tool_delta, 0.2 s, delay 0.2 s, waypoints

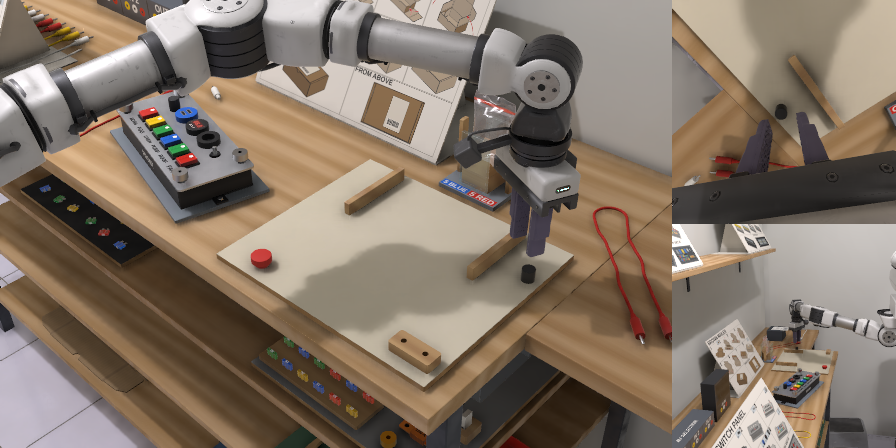R 209 661 845, 0 100 0, -35 0 94, 29. Base. Camera 736, -2 60 80, 100 4 0

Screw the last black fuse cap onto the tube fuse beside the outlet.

R496495504500499498500 B500500500
